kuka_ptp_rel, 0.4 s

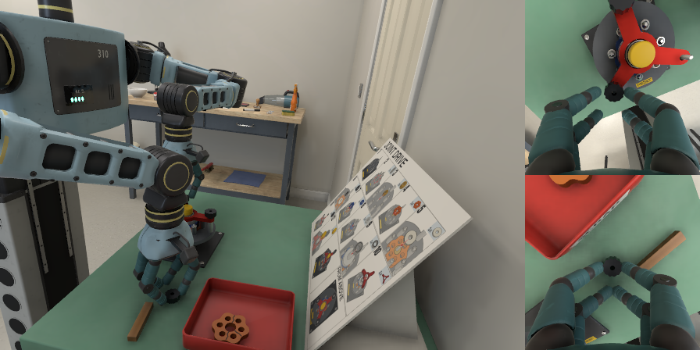R joints 85 52 -110 113 -103 69 9, 409 -192 18, 0 0 -100, -56 -83 0, 20, tips 19 -18 131, 19 18 131, -19 7 127, -19 -7 127. L joints 78 25 -91 121 -102 91 -17, 319 19 97, 0 0 -100, -40 -92 0, 29, tips 18 23 131, 19 -23 131, -19 -22 130, -19 22 131. Torso joints 728. Base. Camera 647 -584 403, -20 92 -34, 97 24 9

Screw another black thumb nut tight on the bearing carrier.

R: PTP_REL {A1 -0.04, A2 -0.04, A3 -0.02, A4 -0.03, A5 -0.05, A6 -0.03, A7 0.03}
R: GRIP(5.6)
L: PTP_REL {A1 0.26, A2 -0.14, A3 -0.26, A4 0.12, A5 -0.02, A6 -0.62, A7 7.76}
L: GRIP(28.6)
L: SET_middle({middle_x 0.0, middle_y -1.0, middle_z 0.6})
